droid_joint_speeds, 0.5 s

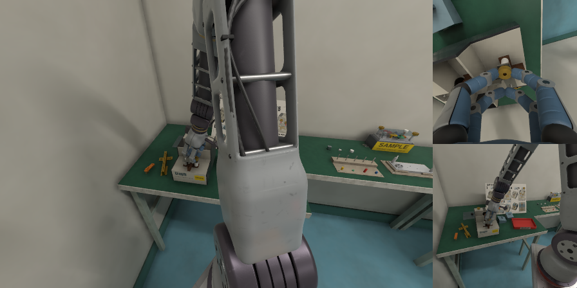R joints 36 20 129 33 24 -169, 689 -224 929, 29 6 -96, -24 97 -1, 18, tips 19 -17 146, 18 17 146, -18 6 142, -18 -7 142. Torso joints 403. Base. Head -50 37. Camera 270 123 1388, 51 -62 -60, -77 -64 0

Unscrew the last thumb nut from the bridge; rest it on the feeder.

[-0.07, -0.05, 0.06, -0.25, -0.20, 0.94, 0.83, 0.000, -0.025, 0.009, 0.000, 0.035, 0.013, 0.000, 0.013, 0.005, 0.000, -0.011, 0.004, 0.000, 0.000, 0.000, 0.000, 0.00, 0.00]
